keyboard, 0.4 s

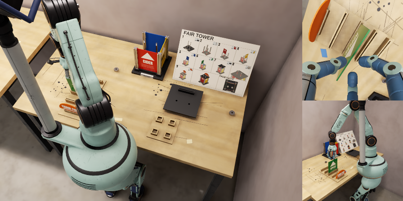R -418 1053 896, 0 100 0, 33 0 94, 24, tips 0 -20 146, 17 10 147, -17 10 146. Base. Camera 1252, -2 82 57, 100 2 0

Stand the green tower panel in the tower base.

> f7 w1
